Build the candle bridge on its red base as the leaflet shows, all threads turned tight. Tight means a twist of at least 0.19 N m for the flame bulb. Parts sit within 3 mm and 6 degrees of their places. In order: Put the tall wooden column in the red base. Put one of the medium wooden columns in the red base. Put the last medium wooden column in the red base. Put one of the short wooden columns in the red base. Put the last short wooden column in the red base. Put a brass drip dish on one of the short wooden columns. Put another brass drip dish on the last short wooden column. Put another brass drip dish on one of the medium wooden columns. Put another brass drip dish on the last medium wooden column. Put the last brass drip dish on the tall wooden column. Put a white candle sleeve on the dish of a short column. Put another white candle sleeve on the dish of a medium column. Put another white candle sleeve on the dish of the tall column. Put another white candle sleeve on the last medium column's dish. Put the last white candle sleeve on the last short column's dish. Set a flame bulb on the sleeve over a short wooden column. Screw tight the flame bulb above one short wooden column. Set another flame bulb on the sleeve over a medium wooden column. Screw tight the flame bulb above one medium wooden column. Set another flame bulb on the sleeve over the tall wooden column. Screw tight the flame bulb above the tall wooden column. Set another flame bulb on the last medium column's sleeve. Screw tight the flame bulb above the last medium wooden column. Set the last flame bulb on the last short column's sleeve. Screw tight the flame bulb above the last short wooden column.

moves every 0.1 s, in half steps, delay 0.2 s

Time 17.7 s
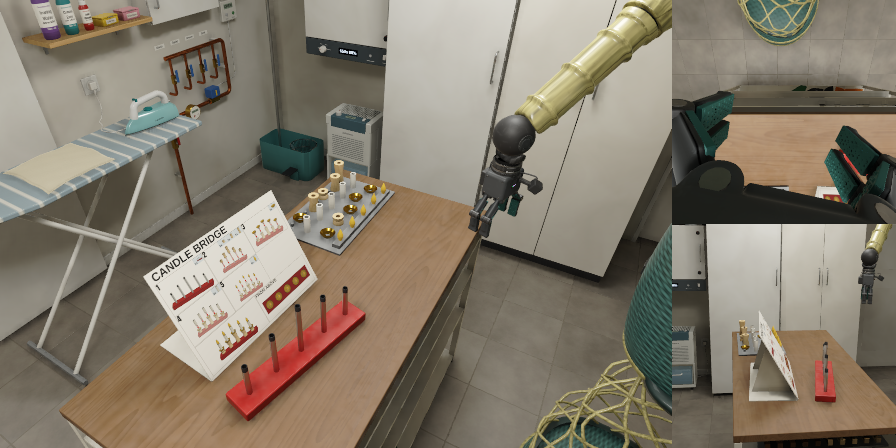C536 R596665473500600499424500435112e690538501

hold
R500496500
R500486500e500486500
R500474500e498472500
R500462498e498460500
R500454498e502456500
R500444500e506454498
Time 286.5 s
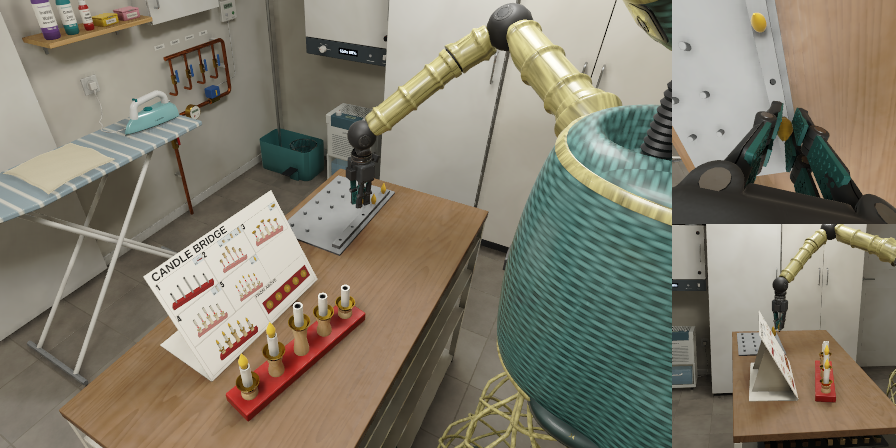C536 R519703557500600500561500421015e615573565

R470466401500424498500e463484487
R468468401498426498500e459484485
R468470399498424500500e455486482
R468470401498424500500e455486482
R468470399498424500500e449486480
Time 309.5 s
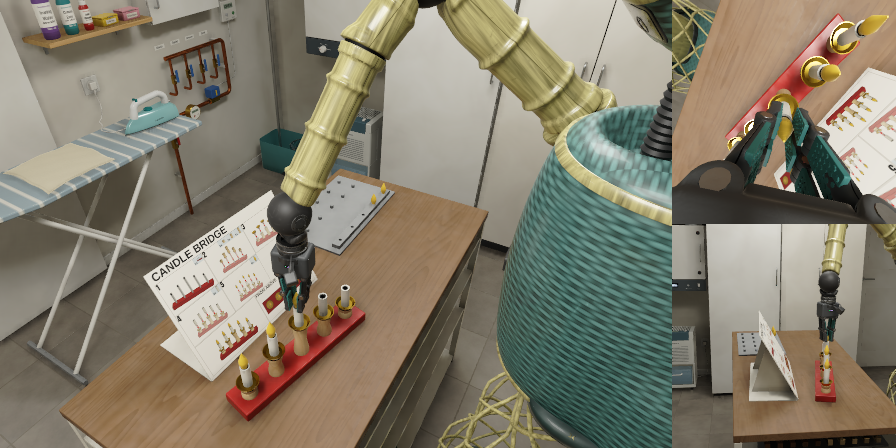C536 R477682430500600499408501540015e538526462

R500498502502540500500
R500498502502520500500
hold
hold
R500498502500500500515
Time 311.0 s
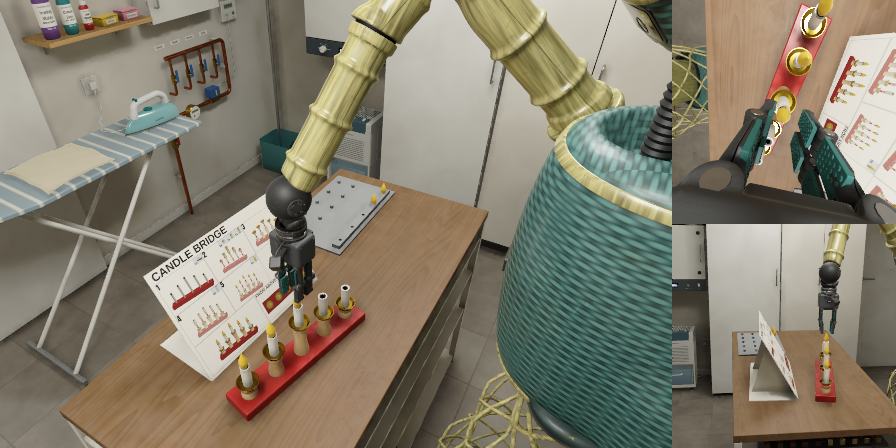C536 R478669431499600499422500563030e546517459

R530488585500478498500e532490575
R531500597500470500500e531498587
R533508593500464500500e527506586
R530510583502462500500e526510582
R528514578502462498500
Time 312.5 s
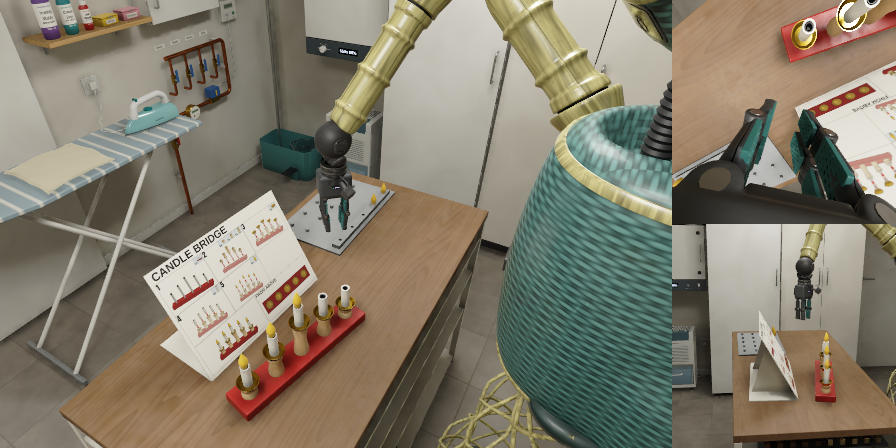C536 R501674495500600500403500474030e575526520

R528518576502464498500e547534564
R528518578500464498500e549536560
R528520578500462500500e552536556
R528522578502462500500e552538554
R528520578502462500500
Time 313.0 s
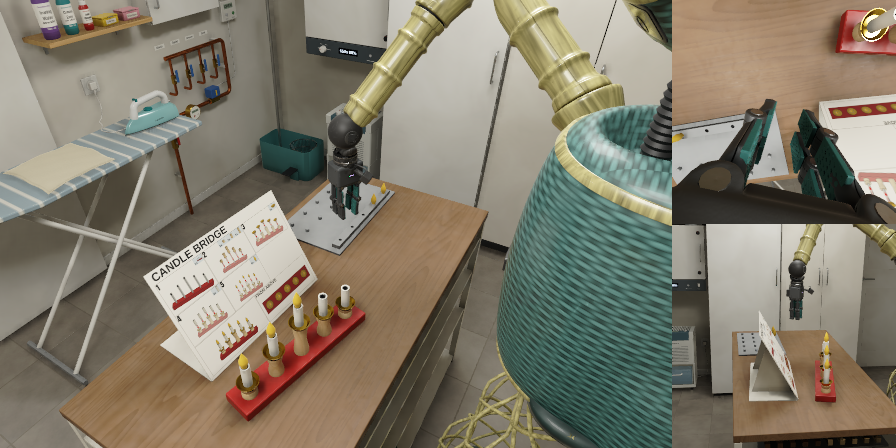C536 R509680517500600499418500442030e589536538

R528520578500462500500
R526520578500462500500e553540546
R528520576502462498500e549542542
R528522578502462498500
R528522578500462500500
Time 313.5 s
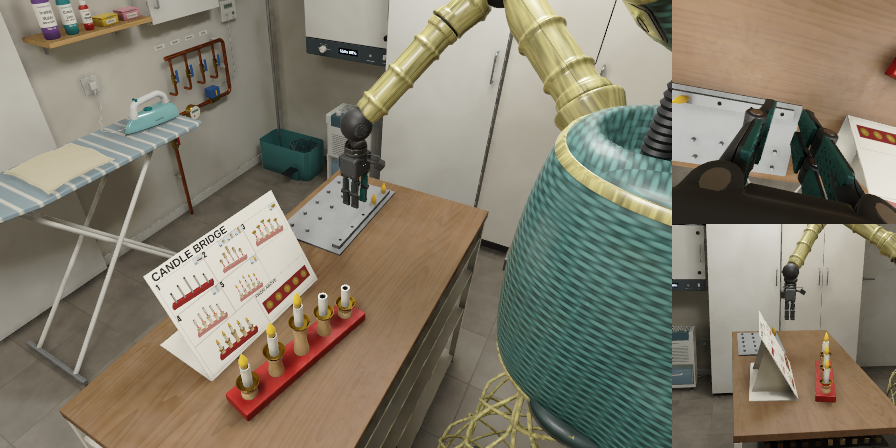C536 R517686538500600500444500417030e604547551

R526522578500464500500e550540534
R528522576500462500500e546540530
R528522576502462500500e544540525
R526522576502462500500e542542525
R526524576500462500500e536542523
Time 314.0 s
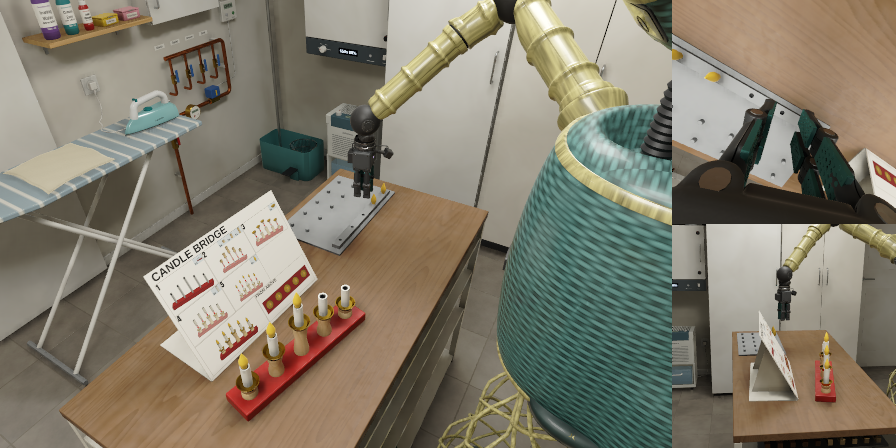C536 R524692560500600500476500403030e617558560

R528526580500462498500e534540521
R530530581502464500500e533542519
R530534583502470500500e529540516
R528536578502478500500e519542516
R520536558502488500500
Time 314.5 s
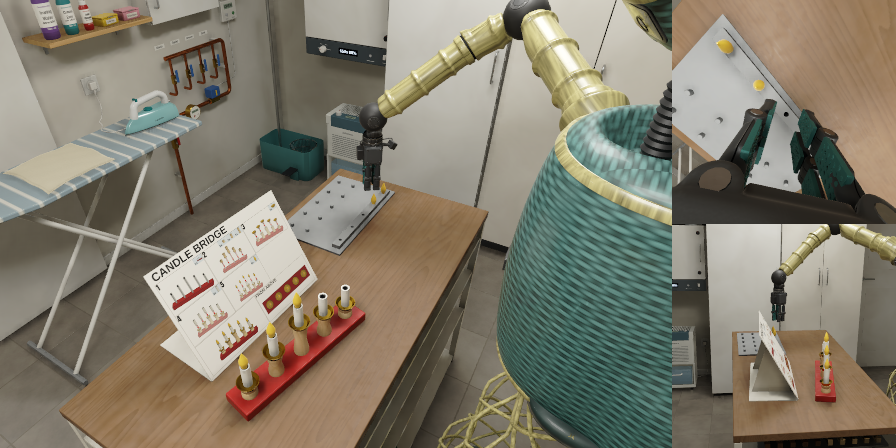C536 R532700581500600499509499400030e627570565

R511528533
R505514512
R500502500
hold
R498500498500498500500
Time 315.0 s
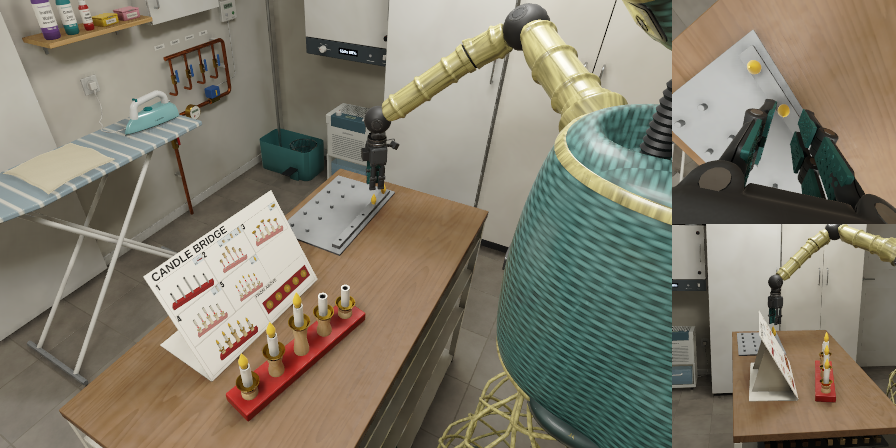C536 R536706590500600500515500401030e628575567

hold
R500500498
hold
hold
R500496496
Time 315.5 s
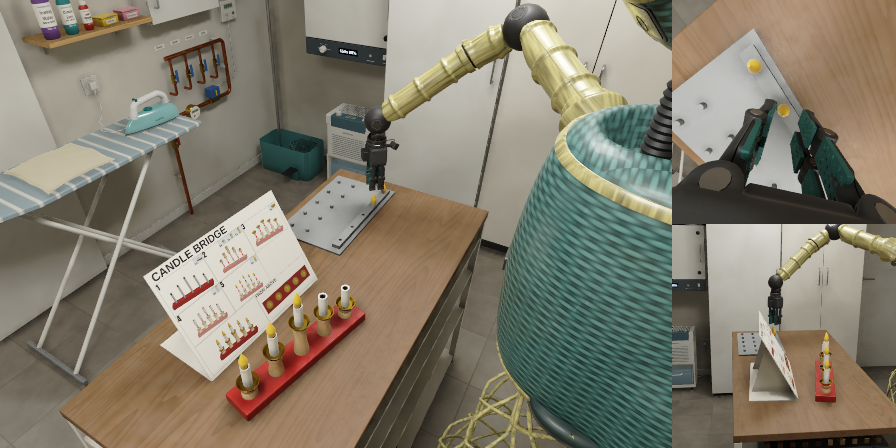C536 R536706590500600500515500401030e628575567

hold
hold
R498502498
R498518500
R496536500
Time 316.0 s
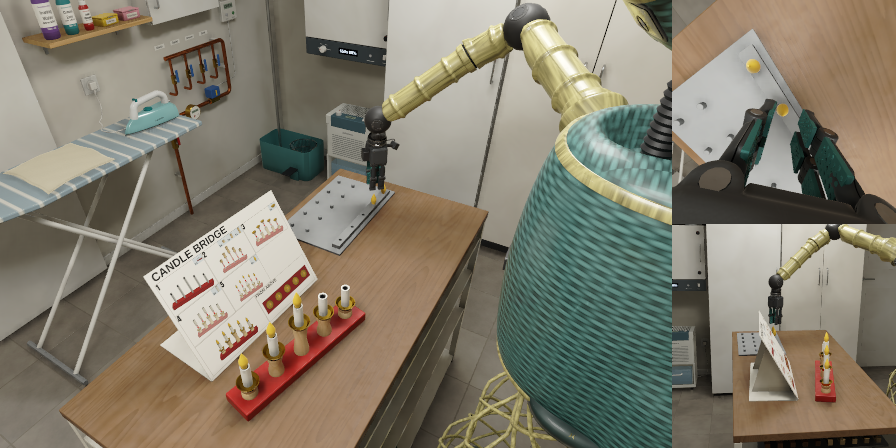C536 R536706590500600500515500401030e628575567

R496556500e476528504
R498564500e473538506
R500558500
R500540498
R500518498
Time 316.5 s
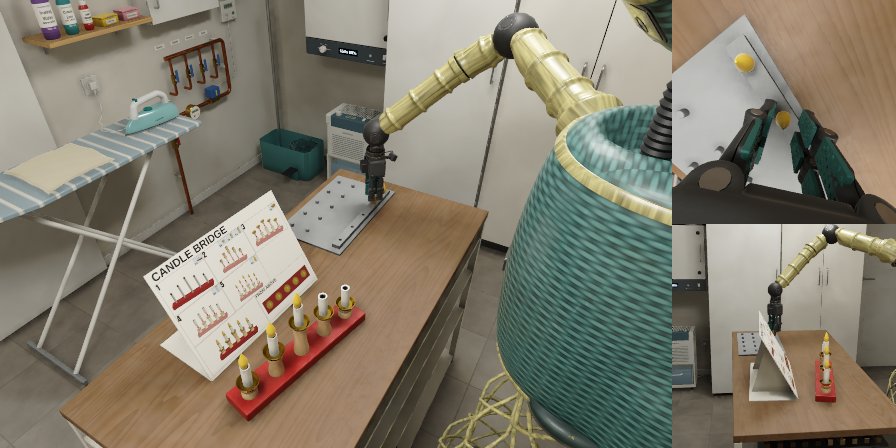C536 R535720590500600500515500401030e621582568

hold
hold
hold
R500500498
hold
R500500498
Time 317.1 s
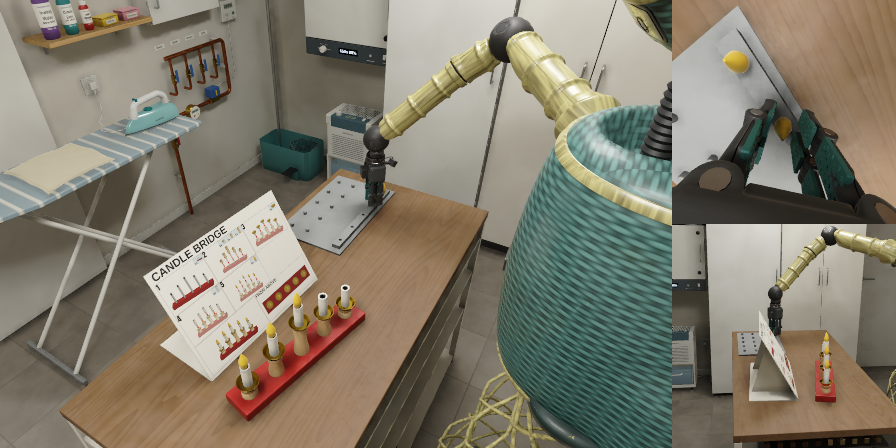C536 R535723590500600500515500401030e620583568

R500500500
hold
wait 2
R500498498500500500470
hold
hold
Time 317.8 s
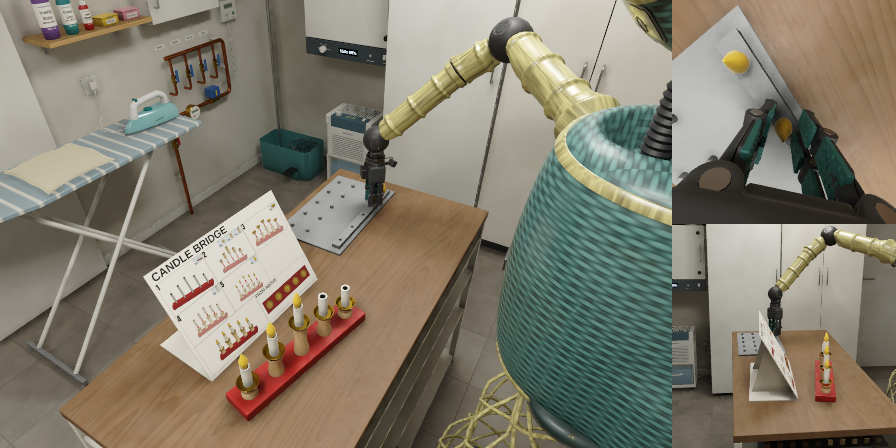C536 R535723590500600500515500401030e620583568

hold
R498488498
R500470498
R499450492
R494436479500496500500e522468496
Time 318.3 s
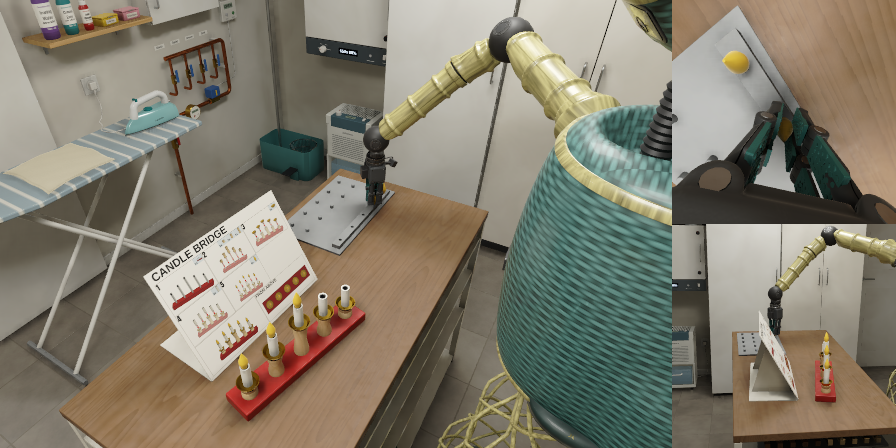C536 R535721590500600500515500401015e621582568

R485434455500482498500e517466493
R480442428500462498500e505464490
R473452410500444498500e497472492
R471460403498430498500
R472466401498424500500
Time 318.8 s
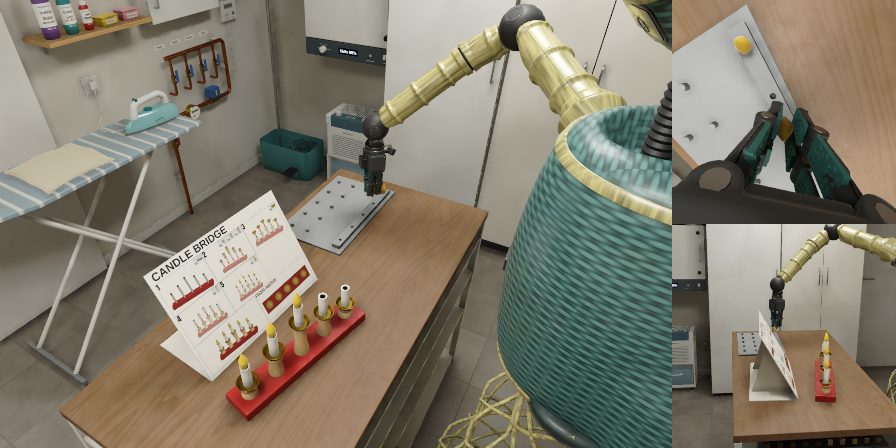C536 R532706579500600501535501406015e624573566

R472470400498420500500e477480490
R470472397498420500500e475486492
R470474397498420498500e471488492
R472476398498420500500e465486489
R470476397498420500500e459486487
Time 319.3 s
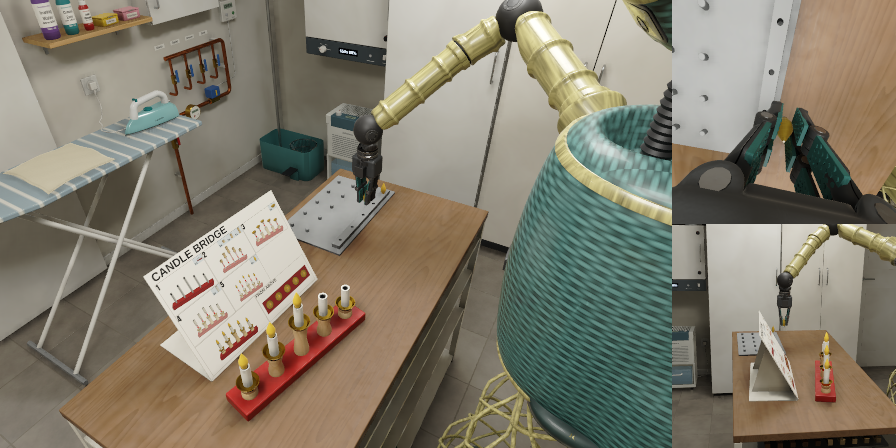C536 R524697552500600500588500453015e618567563

R470476397498420500500e455488486
R472478398500420500500e451488484
R470478399500420500500e449488482
R470478399498420500500e445490480
R472478398498420498500e442490477
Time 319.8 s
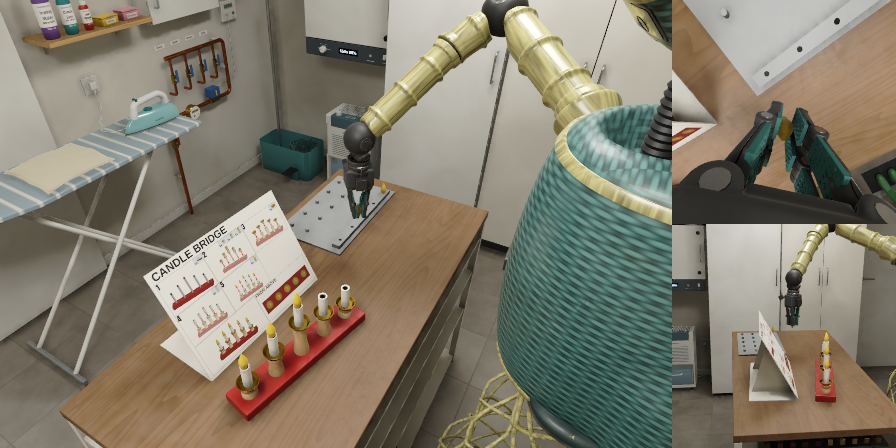C536 R516691525500600501597500526015e605563559

R470480397498420500500e440492475
R470482397498420500500e438494473
R470480397498420500500e436494471
R472480398500420500500e434496469
R472482398500420500500e433498465
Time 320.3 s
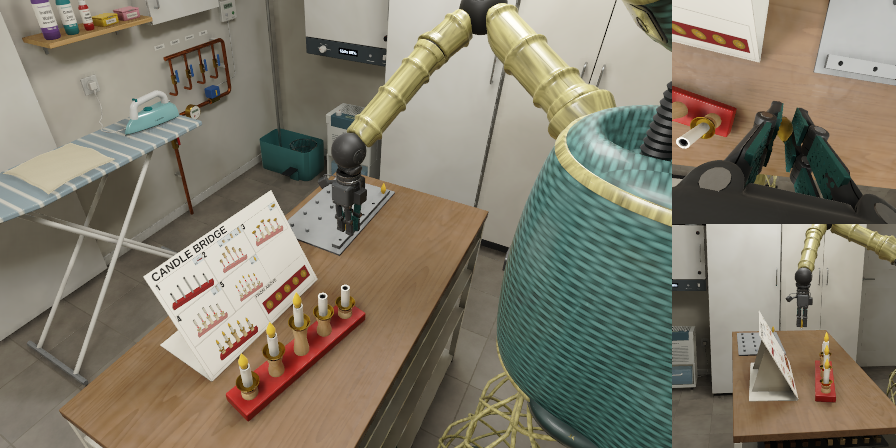C536 R507686498500600500552500585015e588560552

R470484397498420500500e433500463
R470484397498420500500e433502461
R470484397498420500500e431504457
R472488398498424500500e431508455
R472490400500434500500e430510450
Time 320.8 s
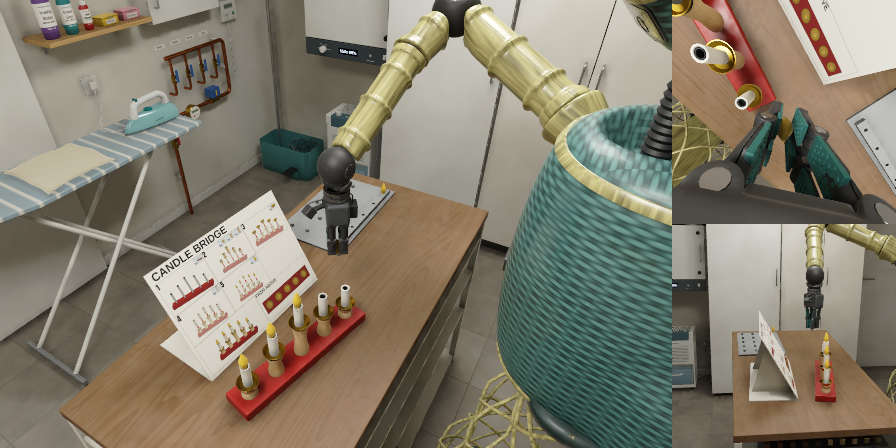C536 R499681470500600501479500598015e569560541

R473496404500450500500e432510449
R478504420498468500500e443510455
R484514447498484500500e458512467
R492514473e477510482
R499508492e492506495
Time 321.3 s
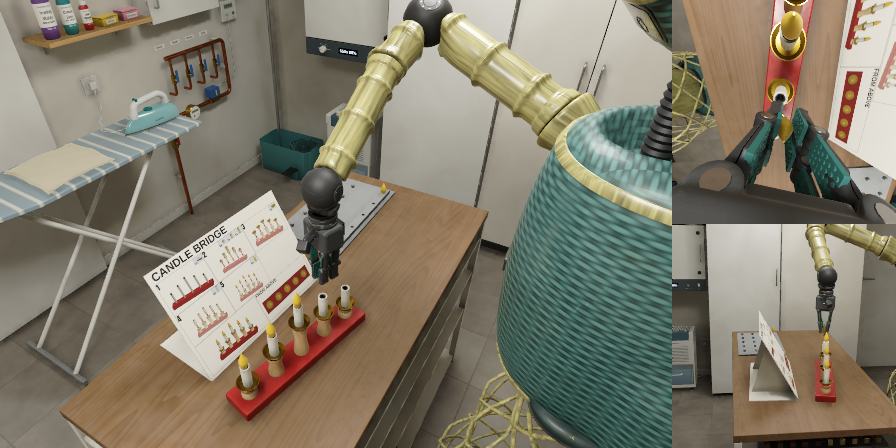C536 R492680446501600500437500577015e552562529

Re500502502
hold
hold
hold
hold
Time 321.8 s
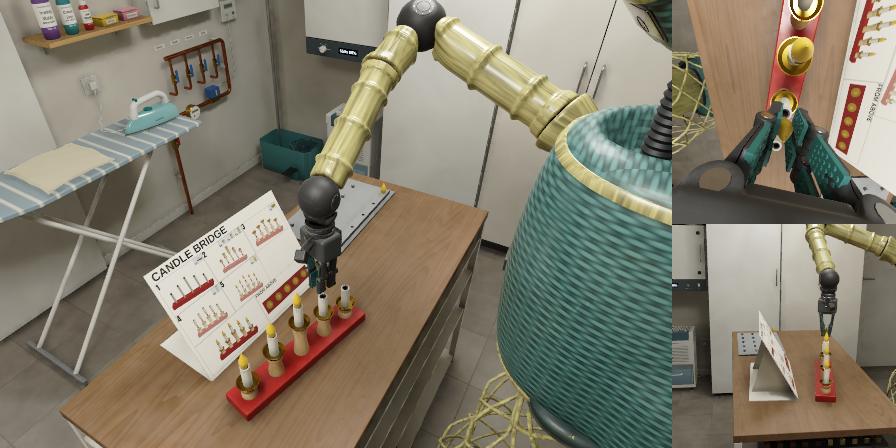C536 R491682444500600500436500577015e551563528

hold
R500500502
hold
hold
hold
R500512498
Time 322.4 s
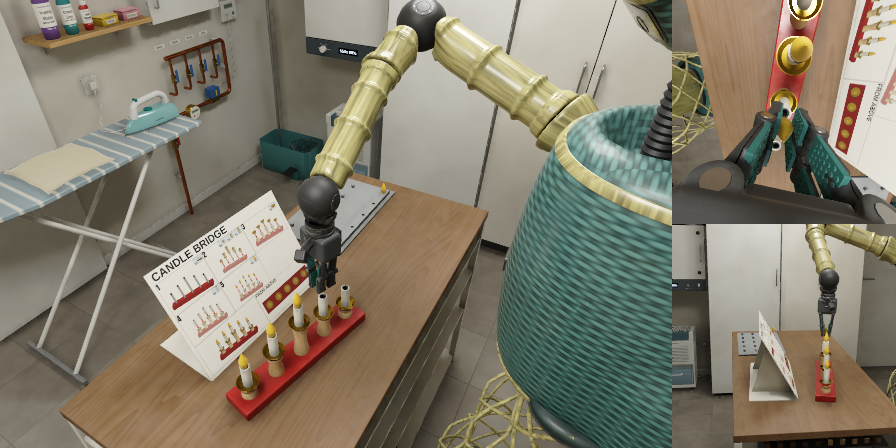C536 R491682445500600500436500577015e551563529

R500524498498500500500
R500526500
R500520502
R500516500
R500514498500504502500
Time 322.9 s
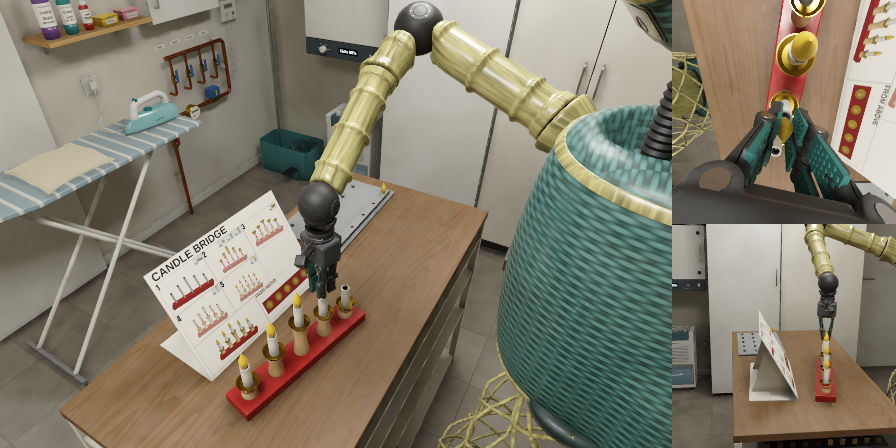C536 R491687445501600499436501577015e550566529

R500510498500528500500e496506498
R500504500500556500500e498498496
R500504500500580500500
R500504500500594500500e495482486
R500504500500602498500
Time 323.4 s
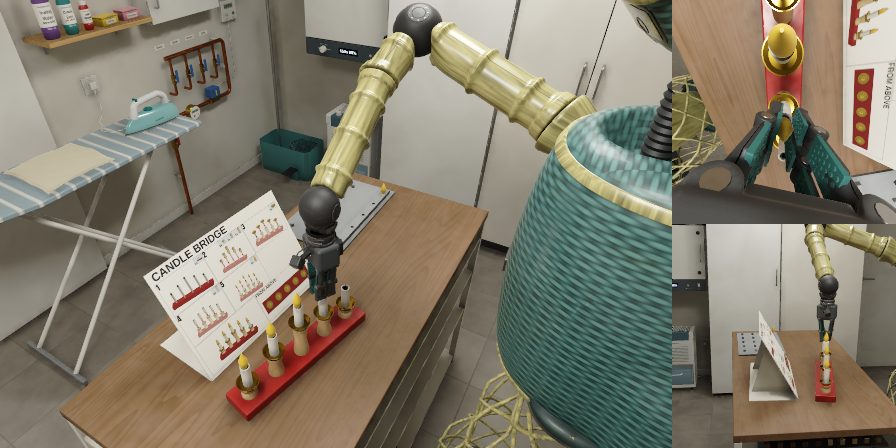C536 R491688444500600499468501595015e549565527

R500504500500604498500e495480484
R500504500500604500500
R500504500500606500500e494476479
R500504500500608498500
R500504500500608498500e494474475
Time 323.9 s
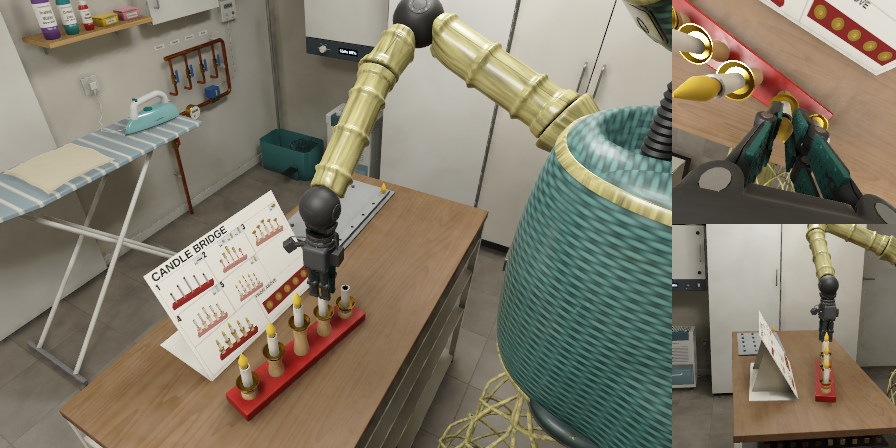C536 R491688444500600499559501581015e548558522

R500504500500608500500
R500504500500610500500e494470469
R500504500498608498500
R500504500498608500500e493466463
R500502500500608500500
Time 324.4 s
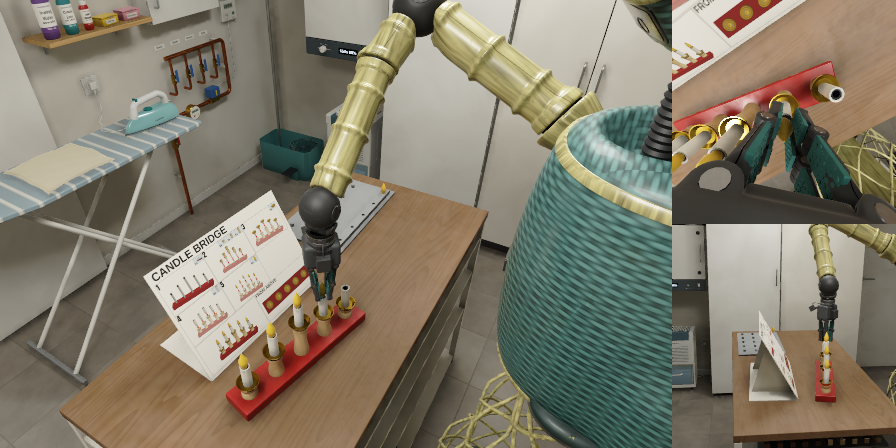C536 R491688444500600499600500494015e546550514

R500502500500608498500e492462453
R500502500500608500500
R500502500500608500500e492460443
R500502500500608498500
R500502500500606500500
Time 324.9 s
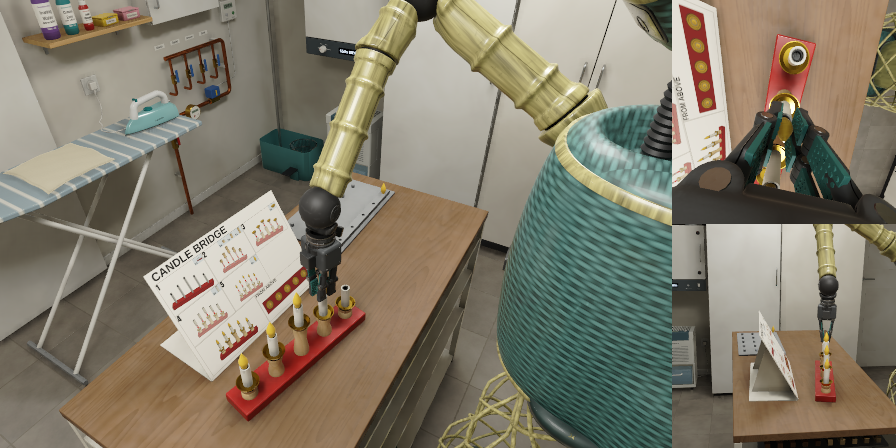C536 R491689444500600499548499412015e544539501

R500502500500608500500e492462427
R500502500500608498500
R500502500500606500500
R500502500500606500500
R500502500500606498500e494478427
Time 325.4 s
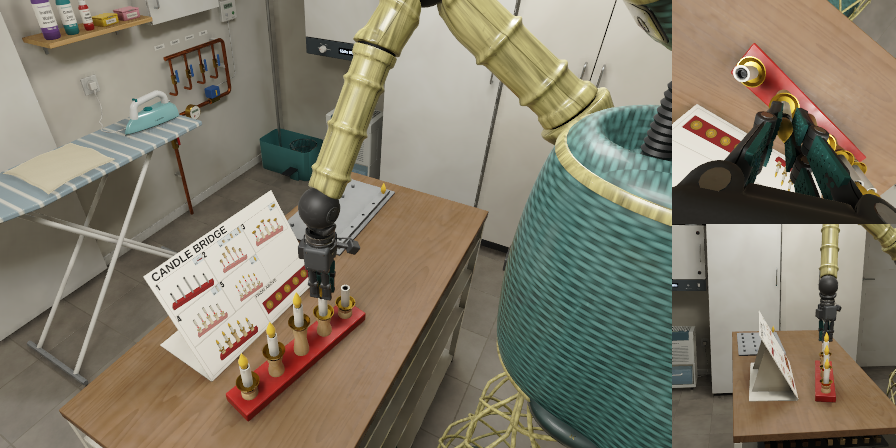C536 R491689444500600499452499412015e542528481

R500502500500608500500
R500502500500606500500
R500500500500606500500e497488436
R500500500500594500500
R500500502500576500500
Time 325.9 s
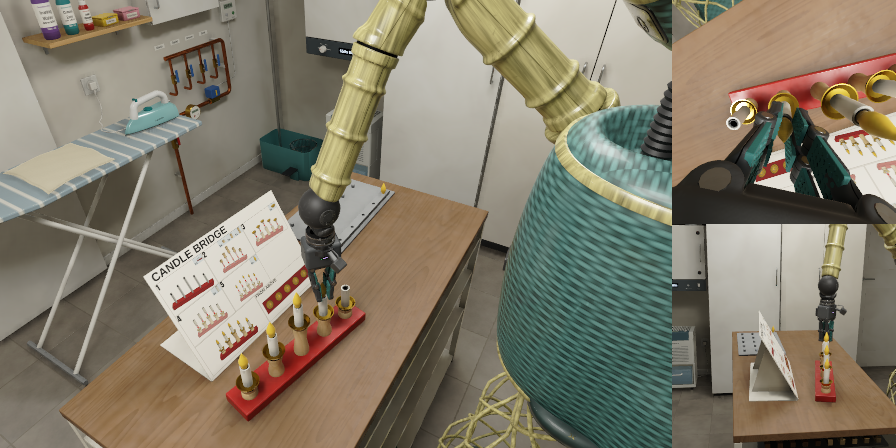C536 R491689444500600499400500493015e540523461

R500500502500546500500e499498482
R500500500500518500500
hold
hold
R500500500500498500513
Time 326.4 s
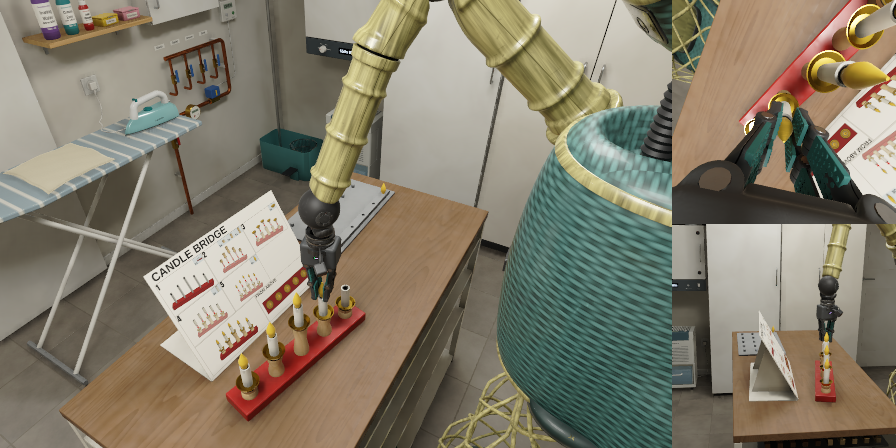C536 R491689444500600499405500530015e540522456

hold
hold
hold
R500500500500490500500
R500500500500464500500
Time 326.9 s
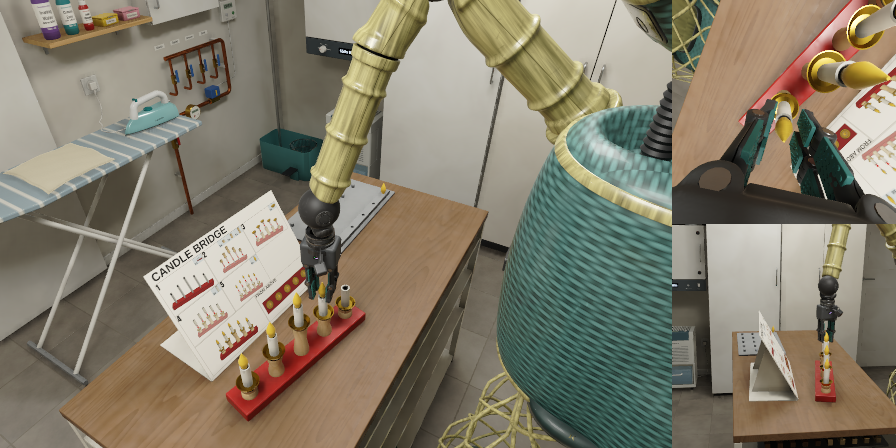C536 R491689444500600499404500530028e540522456

R500500500500436500500
R500500500500414500500e501510558
R500500500500400500500
R500500500500394500500
R500500500500394500500e504524581
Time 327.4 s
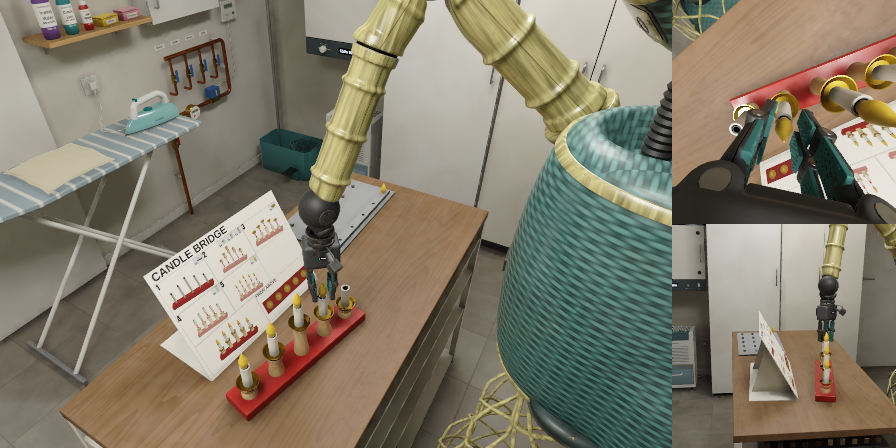C536 R491689444500600499405500468028e541524467

R500500500500396500500
R500500500500394500500
R500500500500394500500e508536581
R500500498500396500500
R500500500500394500500e508544579
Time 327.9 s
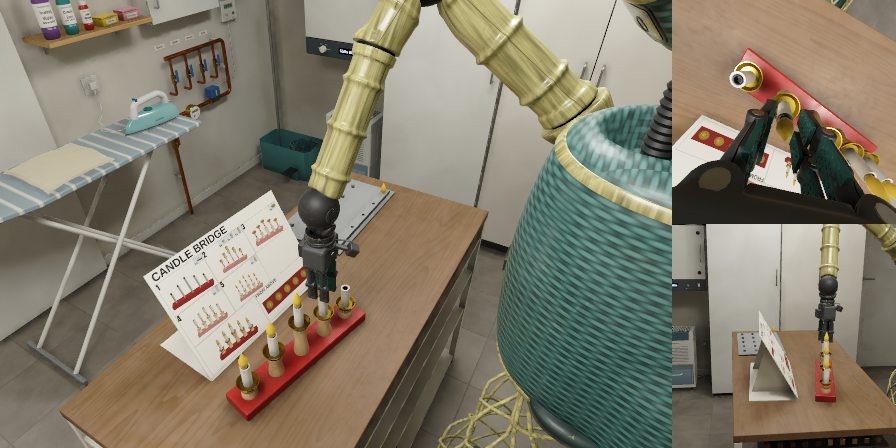C536 R491689444500600499476499403028e542532488

R500500500500394500500
R500502500498396500500e507544565
R500500498498394500500e507544561
R500500498500394502500e508542555
R502500500500396502500
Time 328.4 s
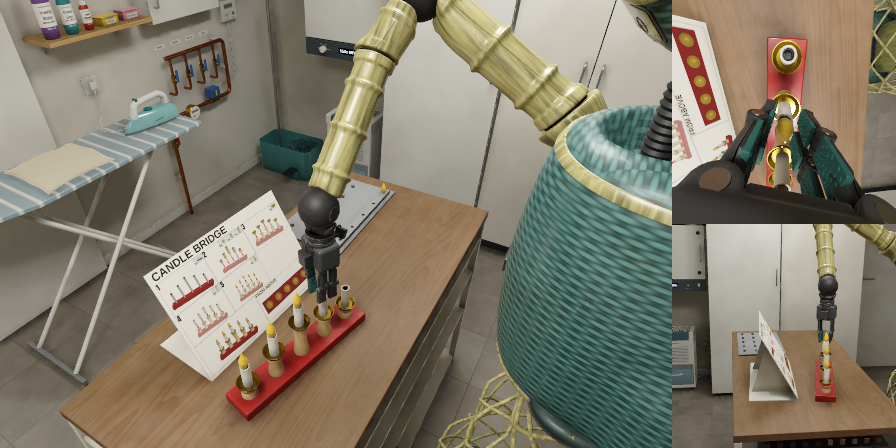C536 R491689444501600499568499427028e545544507

R502500500500394500500e507538541
R500500498500394500500e505538539
R500502498500394500500e503538534
R500500500500394500500e506534531
R500500498500394500500e506532529
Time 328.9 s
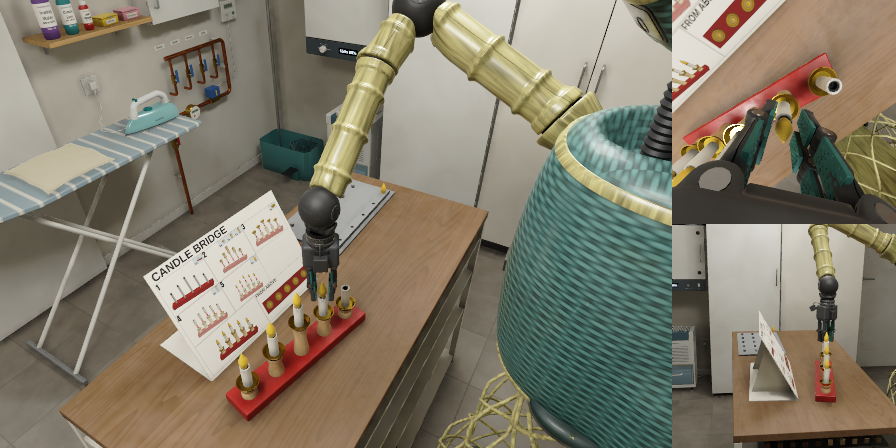C536 R491689444500600499599500517028e547554518

R500500498500394502500
R500498498500394502500e504528522
R500500500500394500500
R500500500500394500500e504528520
R500500500500400500500
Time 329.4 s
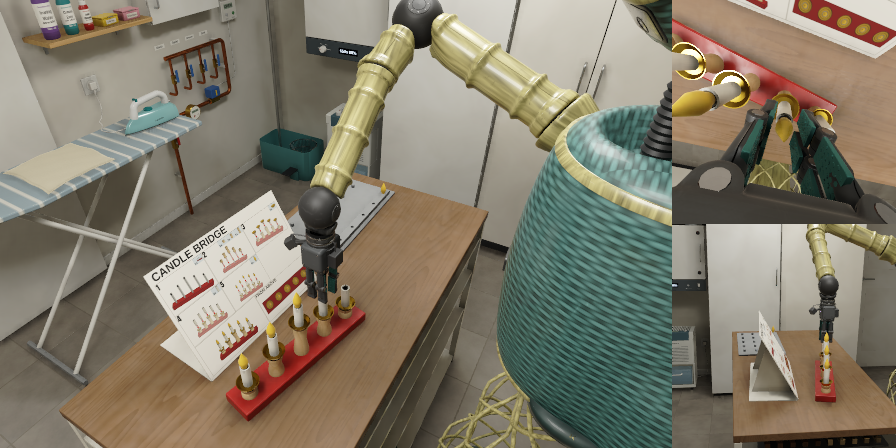C536 R491689444500600499540501592028e548562525

R500500498500414500500e503522514
R500498498500436500500
R500500500500468500500
hold
hold
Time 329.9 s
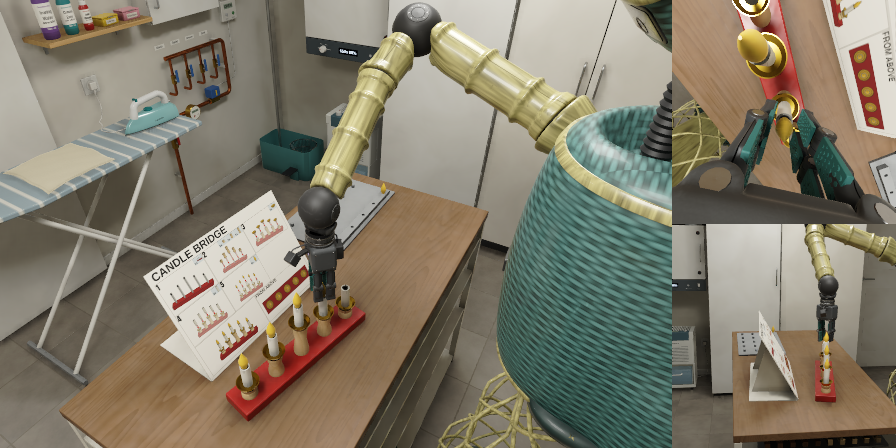C536 R491688444500600499474501596028e549566528

hold
R500500500500502500472
hold
hold
hold
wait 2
